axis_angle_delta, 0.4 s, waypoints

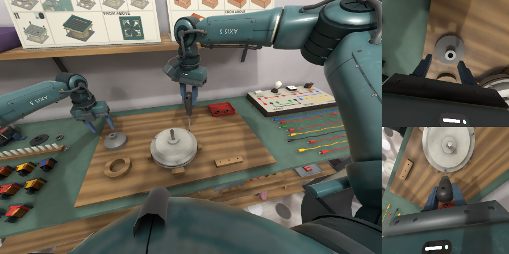R 515 -101 254, 0 0 -100, 63 78 0, 31. L 583 274 120, 1 0 -100, 9 -100 0, 64. Base. Camera 109 -18 518, 70 -16 -70, -22 -98 0

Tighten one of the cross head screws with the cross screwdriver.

right position: -0.1 -0.2 0.0; rotation: 0.01 0.00 1.00 52.8; gripper: 2.2
left position: 0.0 0.0 0.0
